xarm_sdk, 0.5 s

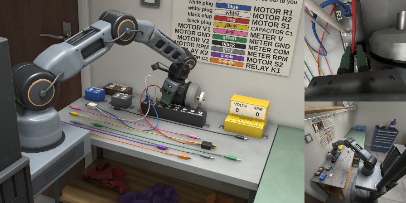R 595 -183 876, 2 34 -94, 100 1 2, 11. Base. Camera -698 -710 1492, 83 38 -41, 43 -90 3
arm.set_servo_cartesian([595.0, -182.9, 875.7, 178.7, -20.0, 91.0])
arm.set_gripper_position(96)
base.move(0.0, 0.0, 0.0)

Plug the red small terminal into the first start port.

arm.set_servo_cartesian([595.9, -182.2, 877.7, 178.8, -19.7, 91.0])
arm.set_gripper_position(232)
